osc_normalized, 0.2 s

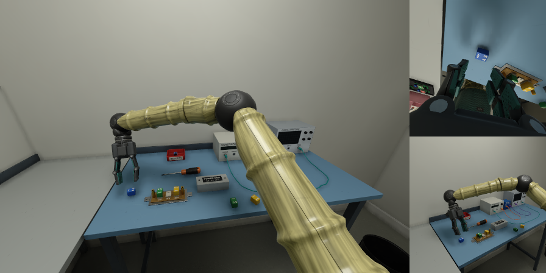R 678 205 92, -46 -6 -88, 12 -99 0, 50. Base. Camera 141 -17 483, 91 -17 -39, -18 -98 0

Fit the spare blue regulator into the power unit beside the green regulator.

[-0.006, 0.001, -0.107, 0.000, 0.000, 0.000, 0.18, 0.000, 0.000, 0.000]
